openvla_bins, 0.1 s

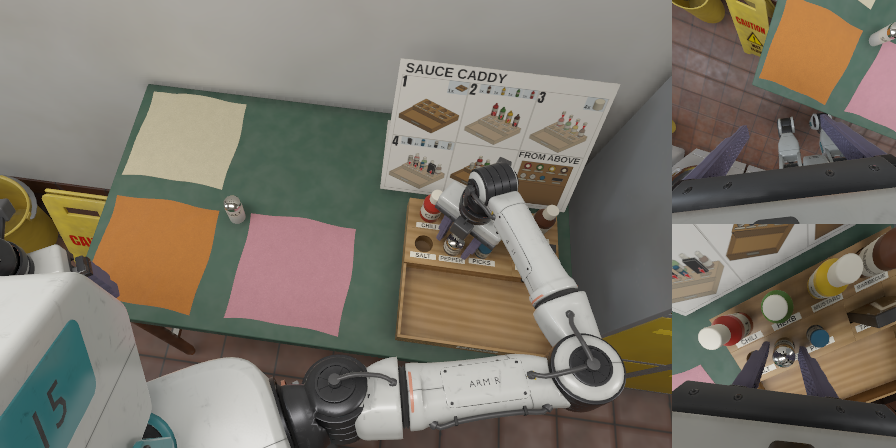R 244 40 1018, -1 40 92, 74 62 -26, 51. L -438 132 815, -1 39 92, 93 -33 15, 128. Base. Camera 1838, 1 -40 -92

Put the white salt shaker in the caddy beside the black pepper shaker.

128 126 124 128 128 128 102 128 128 128 128 128 128 255 128 128 128
